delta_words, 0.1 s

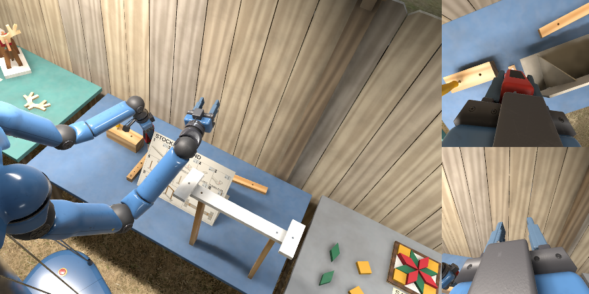R 97 929 956, 33 -4 94, 91 -24 -33, 49. L -142 1334 1132, 24 96 16, 54 0 -84, 46. Base. Camera 1544, 12 77 63, 99 -15 0

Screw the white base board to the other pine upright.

R near 1 L left 1 down 3 tipaway 0 close 10 B500500500
